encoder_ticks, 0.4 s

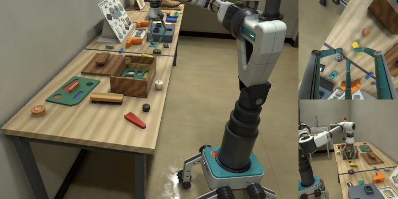R joints 112 96 -91 124 97 -103 37, 400 -515 118, -2 0 -100, 99 -14 -2, 43, tips 0 -28 199, 24 14 200, -24 14 200. Torso joints 250. Base. Camera 592 889 633, -10 -83 -55, -99 11 2
3318,3138,1018,3455,3147,873,2467,43,0,-28,199,24,14,200,-24,14,200,250,0,0,2048

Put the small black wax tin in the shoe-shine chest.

3305,3179,1021,3427,3124,879,2396,69,0,-41,199,35,20,200,-35,20,200,250,0,0,2048
